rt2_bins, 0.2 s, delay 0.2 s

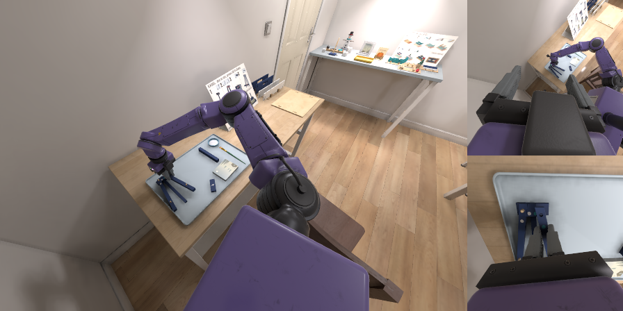R 552 -273 51, 0 0 -100, 2 -100 0, 14. L 399 41 789, 44 -61 -65, -89 -39 -23, 94. Base. Head -60 48. Camera 89 -68 650, 33 -57 -75, -86 -50 0

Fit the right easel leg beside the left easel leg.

0 128 128 120 129 127 128 255 128 128 128 128 128 128 0 128 128 128 128 128
